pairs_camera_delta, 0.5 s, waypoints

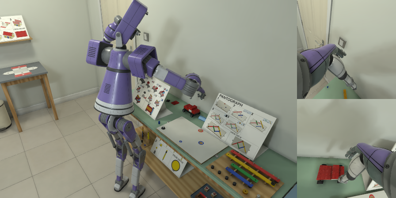R 387 -11 1712, -15 77 62, 97 1 23, 74, tips 15 2 124, 24 92 126, 6 92 125, -10 40 66. L -84 -583 1877, 77 57 30, 3 43 -90, 96, tips 15 12 123, 21 -106 124, 4 -106 125, -13 -107 122. Base. Camera 981, -1 -87 -48

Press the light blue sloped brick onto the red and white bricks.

R: position x=+13 y=+11 z=-12 rotation rx=-4.4 ry=+28.4 rz=+9.3 grip=-1 thumb thumb_x=+0 thumb_y=+0 thumb_z=+0 index index_x=+0 index_y=+1 index_z=+0 middle middle_x=+0 middle_y=+0 middle_z=+0 ring ring_x=+0 ring_y=+0 ring_z=+0 | L: position x=+0 y=+0 z=+0 | base forward=+0 left=+0 turn_left=+0.0
